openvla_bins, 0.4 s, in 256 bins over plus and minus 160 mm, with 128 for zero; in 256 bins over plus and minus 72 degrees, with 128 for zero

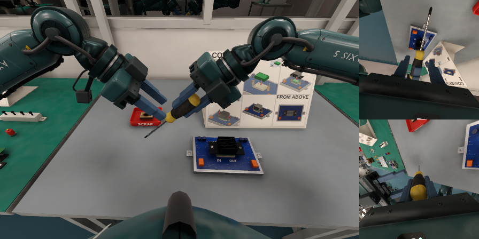R 8 -28 352, -70 52 49, 72 54 45, 29. L -45 -30 345, 65 52 56, -4 -71 70, 47. Base. Head 0 43. Camera 1248, 0 -73 -68

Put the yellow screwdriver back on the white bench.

128 128 128 128 128 128 0 145 142 143 128 128 128 109 128 128 128 128 128
